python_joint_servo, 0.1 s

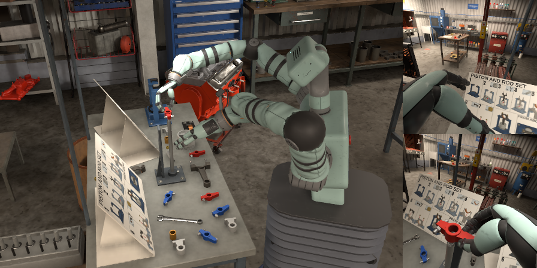R joints 118 54 -110 69 -29 50 153, 624 -80 311, -26 48 -84, 84 53 5, 10, tips 13 28 104, 19 50 105, 6 49 105. L joints 12 141 29 138 -117 78 -40, 431 232 404, 66 -33 -67, -42 -91 3, 81, tips 13 10 103, 18 -89 104, 3 -90 105. Torso joints 217. Base. Camera 89 1233 1074, 24 -81 -53, -96 -28 -2
right.servo_j([2.053, 0.937, -1.919, 1.209, -0.511, 0.866, 2.679])
right.gripper.move(0.010)
right.move_thumb(0.013, 0.028, 0.104)
right.move_index(0.019, 0.050, 0.105)
right.move_middle(0.006, 0.049, 0.105)
left.servo_j([0.213, 2.455, 0.509, 2.410, -2.050, 1.357, -0.704])
left.gripper.move(0.081)
left.move_thumb(0.013, 0.010, 0.103)
left.move_index(0.018, -0.089, 0.104)
left.move_middle(0.003, -0.090, 0.105)
torso.move(0.217)
base.move(0.000, 0.000, 0.000)

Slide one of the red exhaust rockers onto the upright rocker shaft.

right.servo_j([2.043, 0.937, -1.918, 1.214, -0.509, 0.855, 2.676])
right.gripper.move(0.000)
right.move_thumb(0.015, 0.050, 0.095)
right.move_index(0.018, 0.041, 0.101)
right.move_middle(0.004, 0.040, 0.102)
left.servo_j([0.214, 2.455, 0.509, 2.411, -2.050, 1.357, -0.704])
base.move(0.000, 0.000, -0.001)
